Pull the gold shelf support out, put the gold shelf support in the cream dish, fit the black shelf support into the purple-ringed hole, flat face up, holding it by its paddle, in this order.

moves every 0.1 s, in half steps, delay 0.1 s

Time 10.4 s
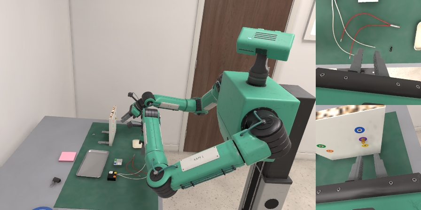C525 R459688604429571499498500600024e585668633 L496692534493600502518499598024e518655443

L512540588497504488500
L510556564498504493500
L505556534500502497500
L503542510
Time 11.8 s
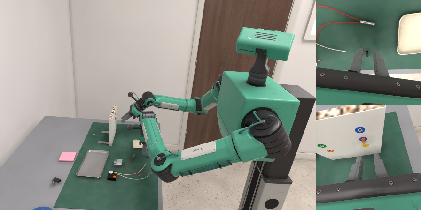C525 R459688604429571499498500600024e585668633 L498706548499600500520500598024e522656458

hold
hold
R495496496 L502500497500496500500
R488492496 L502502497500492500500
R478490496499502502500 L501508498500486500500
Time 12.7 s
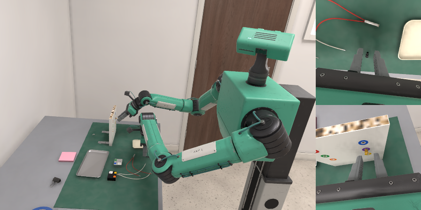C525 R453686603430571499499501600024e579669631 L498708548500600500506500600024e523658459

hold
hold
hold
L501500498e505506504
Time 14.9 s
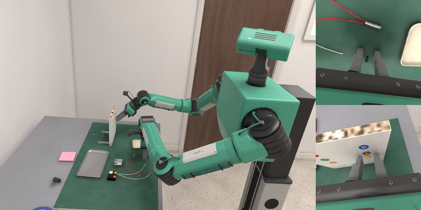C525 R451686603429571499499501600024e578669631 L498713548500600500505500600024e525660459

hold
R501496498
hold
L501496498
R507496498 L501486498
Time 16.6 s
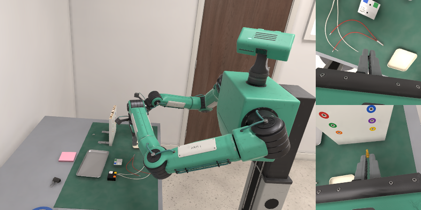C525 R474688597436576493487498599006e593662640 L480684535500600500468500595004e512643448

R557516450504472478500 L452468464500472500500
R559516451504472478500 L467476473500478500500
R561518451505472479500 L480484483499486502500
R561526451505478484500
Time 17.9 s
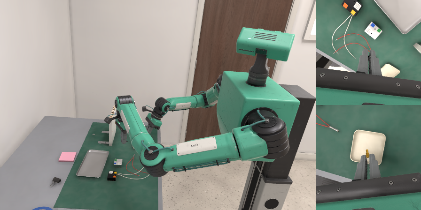C525 R497699579459589481458500591006e596659642 L470678528500600500449500586004e511639446

L503498500
R503500500
hold
hold
hold
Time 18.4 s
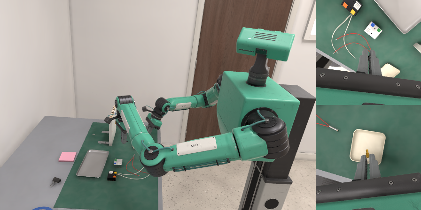C525 R497699579459589481458500591006e596659643 L470678528500600500449500586004e511639446

R496506495
R490514493
R481528488
R478536486
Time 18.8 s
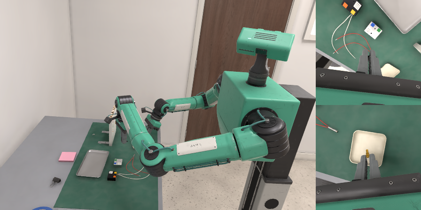C525 R495702578459589481458500591006e594662640 L470678528500600500449500586004e511639446

R480532487
R489522492
R495514494
R500510497
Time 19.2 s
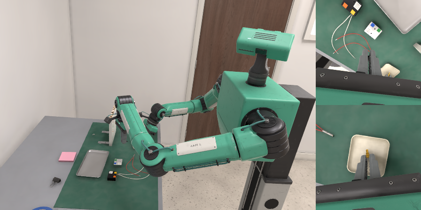C525 R491708576459589481458500591006e592666637 L470678528500600500449500586004e511639446

R501508498
R501508498500498500518
hold
hold
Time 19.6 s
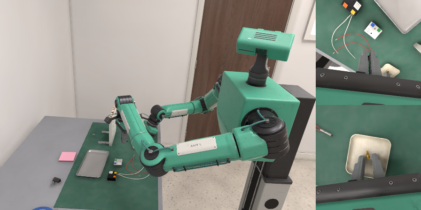C525 R491710576459589481457500590024e593666637 L470678528500600500449500586004e511639446

hold
R503496500
R503486500
R504474498
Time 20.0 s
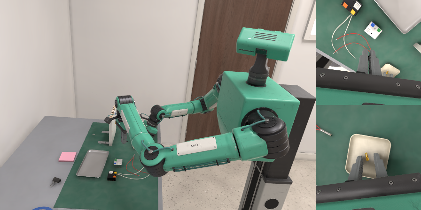C525 R491709576459589481457500591024e593666637 L470678528500600500449500586004e511639446

R504456495499500502500
R501444488498500506524
R491448471493496512500
R483462452487494520500
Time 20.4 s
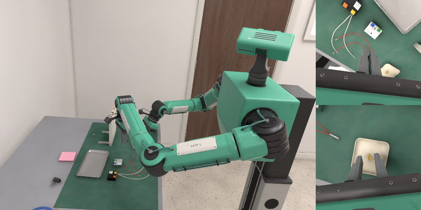C525 R491699573455587478457500590048e592664638 L470678528500600500449500586004e511639446

R477476441485492526500
R475484437484492528500
R474486434483492530500
R473486435483492530500
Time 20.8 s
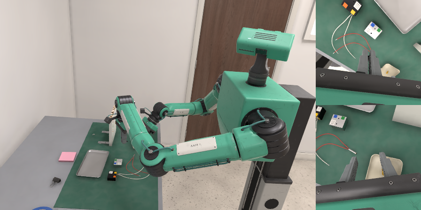C525 R485696560441573466451502587048e593671632 L470678528500600500449500586004e511639446

R473486435483490530500
R473486435483490530500
R476486435483492530500
R478486436483492530500
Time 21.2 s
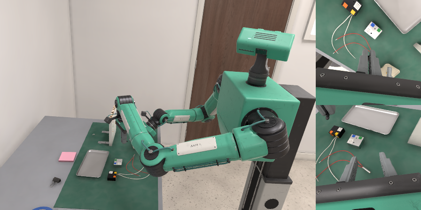C525 R479693547430554453445501584048e594679624 L470678528500600500449500586004e511639446

R479484442484492528500
R481486448487494525500
R489490462490496517500
R492494477494496511500
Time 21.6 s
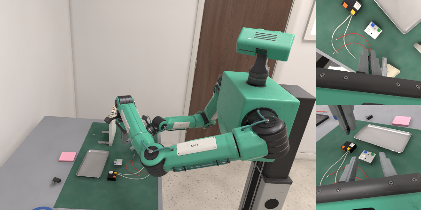C525 R475690536425537446441500581048e594684617 L470678528500600500449500586004e511639446

R497494488496498505500
R501498496499500502500
hold
hold
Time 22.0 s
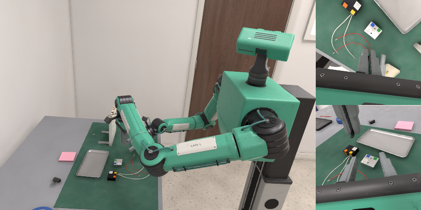C525 R474690535424534444441500581048e594684617 L470678528500600500449500586004e511639446

R508486496502500504500 L502498497500498500500
R515472494504502505500 L502498497500494500500
R520456490506502509500 L504498498500490500500
R521450488509504512500 L504498498500486500500
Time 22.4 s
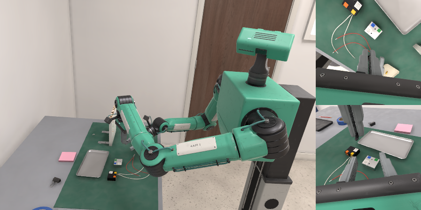C525 R476685534423533446442496581048e596686615 L470678528500600500446500584004e511640446

R511458486507504510500 L502498497500488500500
R496472485 L502498497502492501500
R486484485500500503500
R485492486
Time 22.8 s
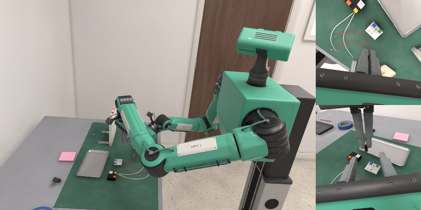C525 R476679531420530448443490582048e595688610 L471678528500600500441500580004e511640446

hold
R499496494
hold
hold
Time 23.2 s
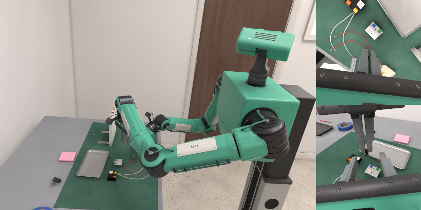C525 R475678530420530448443490582048e594689609 L471678528500600500441500581004e511640446

R502498497500500500464
R501498496
R499498494
R499498494
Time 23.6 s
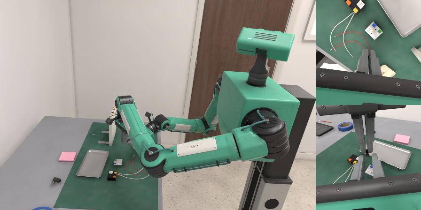C525 R475678530420530448443490582012e593689609 L471678528500600500441500581004e511640446

hold
hold
R501498498500500500488
hold
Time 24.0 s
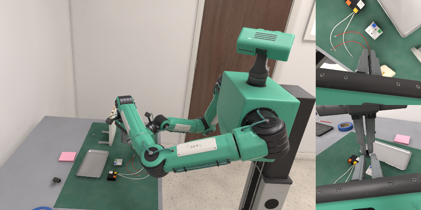C525 R474678530420530448443490582011e593689608 L471678528500600500441500581004e511640446

hold
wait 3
L502498497500500500540
L502498497500500500540
L502498497500500500540
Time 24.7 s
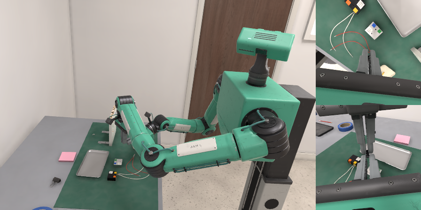C525 R474678530420530448443490582006e593689608 L471678528500600500441500580018e511640446

L504498498500500500523
hold
L501498498
hold
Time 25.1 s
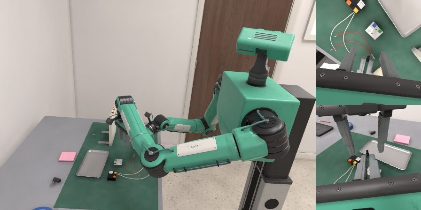C525 R474678530420530448443490582006e593689608 L471678528500600500441500580052e511640446

hold
hold
R512498504 L501486496
R523500512 L498470493e489474494
R536502529502502501500 L494452485499502502500e482456484
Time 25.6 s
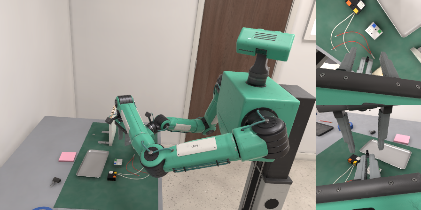C525 R476679531420530448443491582006e595689610 L470675528500600500441500581052e510638445

R541504545501504498500e554492518 L493444475499506504500e479444472
R526506566501512496500 L498450456500514510500e481448446
R505508584499520494500 L503462440499522514500
R488508596499526492500 L507474430500528517500
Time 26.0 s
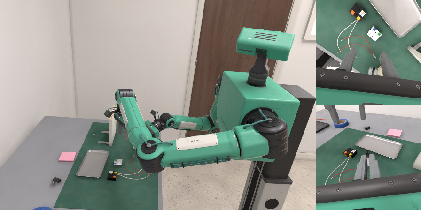C525 R481680545417533455450492586006e606687613 L469665520493600500449497586052e506628435

R480508605497528490500 L508480429500530517500
R476510609498530489500 L508482429498530519500
R478510611498530489500e506500499 L510482430498530519500
R480510607498530489500e498502499 L512484430500530520500
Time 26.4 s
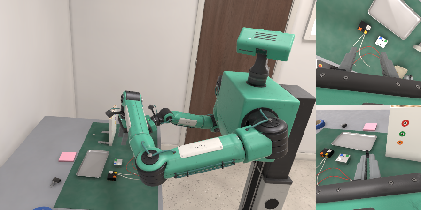C525 R476683568412539471468497595006e610686614 L471661505479598502470491595052e508627417

R479508609500532490500e494502498 L511482428500530520500
R479508609500532490500e489504494 L511482428498530519500
R477508608498530489500 L510482430497530520500
R471508596497526490500 L511482431498530519500
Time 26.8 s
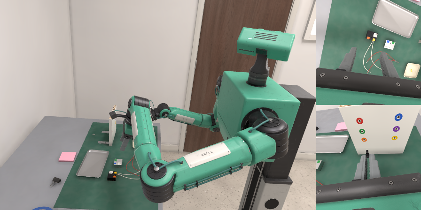C525 R471685591412545490489500599006e609686614 L473658490465594507493490599052e513625398

R463506577498522493500 L511480431500530520500
R450502547501514496500 L511482431500530520500
R442500521501508498500 L511482431500530520500e554506418
R449498505 L510482436500528517500
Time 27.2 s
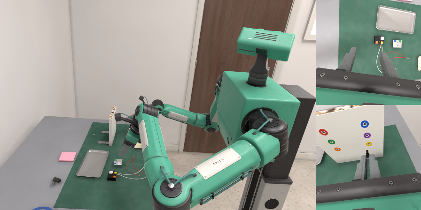C525 R461687602413549499500501600006e598687613 L475654476454588516517491598052e523624379

R464498501 L510486443498524516500
R477496501 L507486460499518512500
R484496501500500500500 L508492476500512507500
R493498500 L504496488
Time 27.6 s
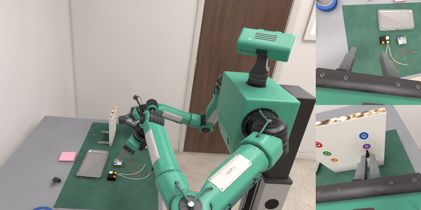C525 R454686603413549500500501600006e592687612 L476652467449583522531494595052e532623368

hold
hold
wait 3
L502498501
hold
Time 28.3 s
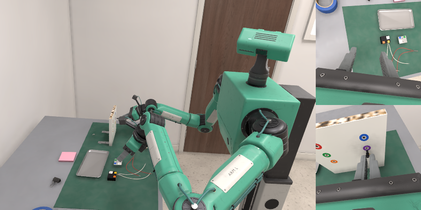C525 R454686602413549500500501600006e592687612 L476652467449583522532494595052e532623368

L502500501
hold
hold
hold
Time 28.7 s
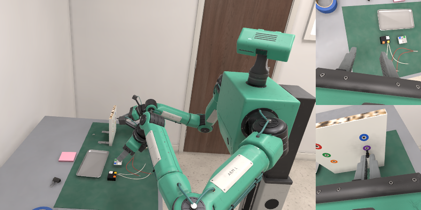C525 R454686602413549500500501600006e592687612 L476652467449583522532494595052e532623368

R500498500
R498498499
R496498499
hold
R497498500
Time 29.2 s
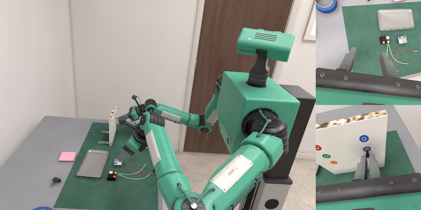C525 R453686602413549500500501600006e591687612 L476652467449583522532494595052e532623368

R497500500
R496498499
R497498498
R496498499
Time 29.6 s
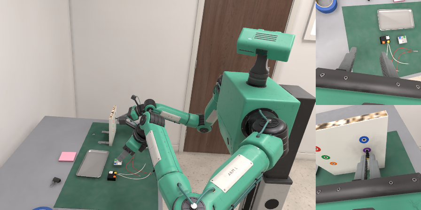C525 R452687602413549500500501600006e590687612 L476652467449583522532494595052e532623368

R494498501
R493498500
R490498500
R490498500
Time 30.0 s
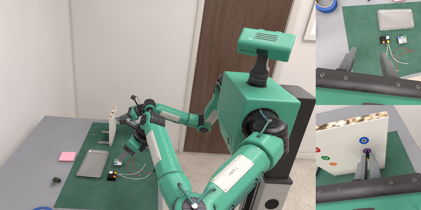C525 R452687602413549500500501600006e589687612 L476652467449583522532494595052e532623368

R487498500
R487498500
R487500500
hold
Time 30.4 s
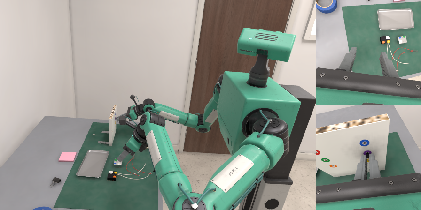C525 R450686602413549500500501600006e587687612 L476652467449583522532494595052e532623368

L503498500
hold
hold
hold
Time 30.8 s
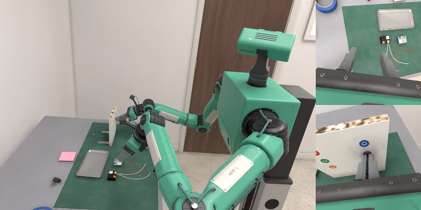C525 R450686602413549500501501600003e587687611 L476652467449583522532494595052e532623368

R498498499
hold
R498498499500500500523
hold
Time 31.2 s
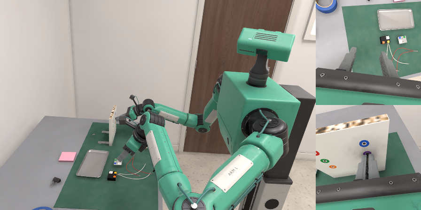C525 R450686603413549500501501600011e587687611 L476652467449583522532494595052e532623368

hold
hold
R504500498
R511500498
R523498499
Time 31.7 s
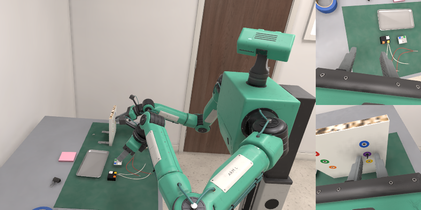C525 R450687602413549500501501600026e588687611 L476652467449583522532494595052e532623368

R536492499
R546488499
R556482499
R559476501e547490517
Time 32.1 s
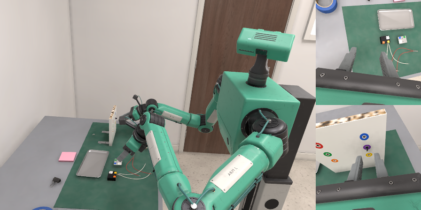C525 R458685602413549500501501600026e596687613 L476652467449583522532494595052e532623368

R547478500
R533484499
R517492498
hold
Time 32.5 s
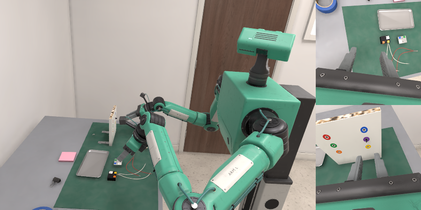C525 R467682602413549500501501600026e603686615 L476652467449583522532494595052e532623368

hold
hold
R496500499498500503500
R486504499492500507500
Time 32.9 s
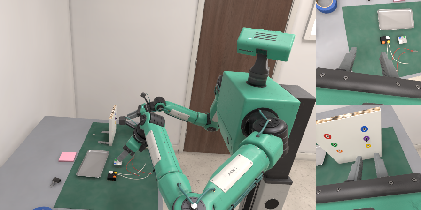C525 R466682603412548500501502600026e602686615 L476652467449583522532494595052e532623368

R472510501485500514500
R460514500481500518500
R460514500482500517500
R463510500486500515500
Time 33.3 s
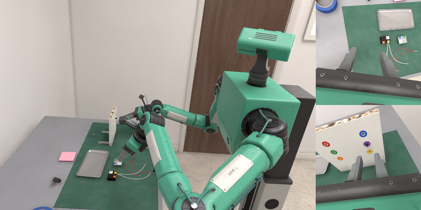C525 R458685602408539494500514599026e600688611 L476652467449583522532494595052e532623368

R470504500490500510500
R474502498495500506500
R477500501
R480498500
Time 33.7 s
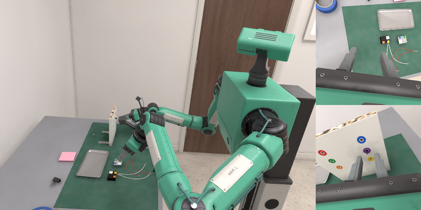C525 R452686602406533493499518598026e595689609 L476652467449583522532494595052e532623368

R490498500
hold
hold
hold
R501498498496500499485
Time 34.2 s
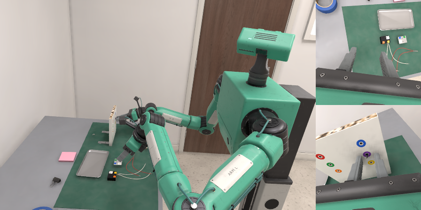C525 R450686603406533493499518598026e594689609 L476652467449583522532494595052e532623368

R501498498493500500500
R501498498487500500500
R501498498482500501500
R501496498478500499500
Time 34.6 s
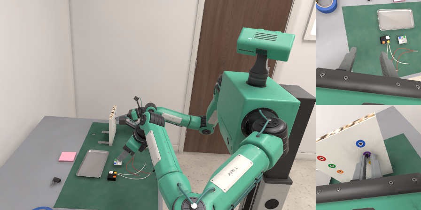C525 R450686602406533490499527596011e594689609 L476652467449583522532494595052e532623368

R501496498480500500500
R501496498484500501500
R502498497490500500500
hold
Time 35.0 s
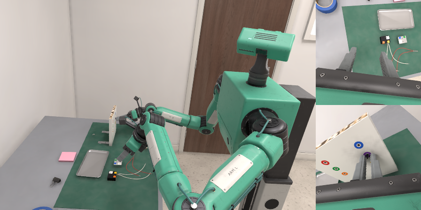C525 R450685602406532486499538592011e594689610 L476652467449583522532494595052e532623368

R501498498
R500498500500500500489
Re498496506
hold
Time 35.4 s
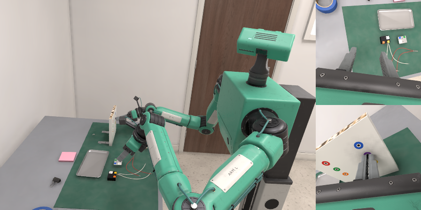C525 R450685602406532486499539592002e593688610 L476652467449583522532494595052e532623368

hold
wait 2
R501498498494500501500
R501498498487500500500
R501496498480500500500
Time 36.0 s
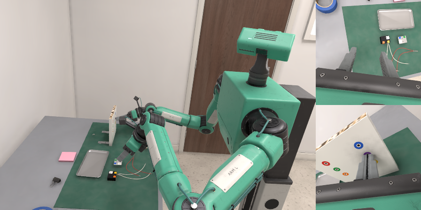C525 R450685602406531485499541591002e594688610 L476652467449583522532494595052e532623368

R501496498474500501500
R500496497469500502500
R500496497464500501500
R501496498463500500500
